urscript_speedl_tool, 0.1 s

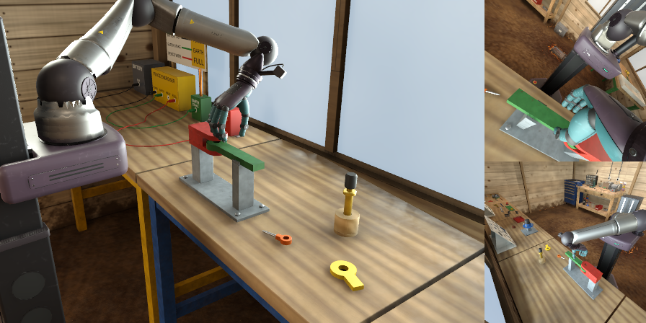R -25 373 1106, 0 100 0, -81 0 -59, 46, tips 15 16 124, 21 77 126, 4 77 126, -12 78 122, -27 79 109. Base. Camera 1381, 0 38 93, 100 0 0

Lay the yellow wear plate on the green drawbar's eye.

speedl(in_tool([0.002, 0.003, -0.050, 0.00, 0.00, 0.00]), a=5)
rq_move(134)
set_thumb([0.000, 0.000, 0.000])
set_index([0.000, 0.000, 0.000])
set_middle([0.000, 0.000, 0.000])
set_ring([0.000, 0.000, 0.000])
set_little([0.000, 0.000, 0.000])
set_base([0.000, 0.000, 0.00])
